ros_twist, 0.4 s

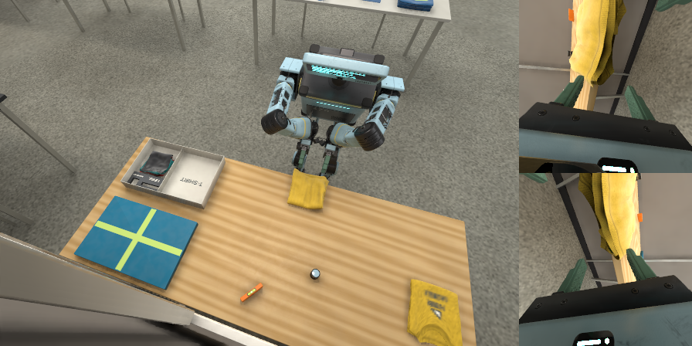R 416 -78 1, 93 0 -37, 37 -1 93, 73. L 412 47 2, 92 -3 -38, -38 0 -92, 75. Base. Camera 1222 -23 1136, -51 -18 -84, -31 95 -2

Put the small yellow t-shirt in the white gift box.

right_twist: {linear: {x: 0.035, y: -0.004, z: -0.007}, angular: {x: -0.01, y: 0.01, z: 0.00}}
right_gripper: {position: 0.098}
left_twist: {linear: {x: 0.036, y: 0.009, z: -0.007}, angular: {x: 0.00, y: 0.00, z: 0.00}}
left_gripper: {position: 0.098}
cmd_vel: {linear: {x: 0.000, y: 0.000}, angular: {z: 0.000}}
